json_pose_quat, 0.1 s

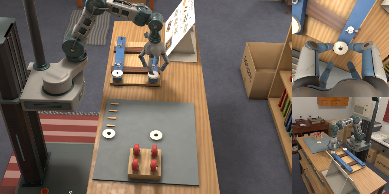R 539 121 118, 0 0 -100, 95 -31 0, 72, tips 0 -46 157, 45 0 158, 0 45 158, -45 0 158. Base. Camera 496 -1451 1308, 0 75 -67, 100 2 2
{"arm": {"position": [0.539, 0.121, 0.118], "rotation": [0.001, 0.809, 0.587, 0.000], "gripper": 0.072, "thumb": [0.000, -0.046, 0.157], "index": [0.045, 0.000, 0.158], "middle": [0.000, 0.045, 0.158], "ring": [-0.045, 0.000, 0.158]}, "base": [0.000, 0.000, 0.000]}

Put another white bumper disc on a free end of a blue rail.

{"arm": {"position": [0.541, 0.056, 0.112], "rotation": [0.002, 0.810, 0.586, -0.002], "middle": [0.000, 0.046, 0.158]}}
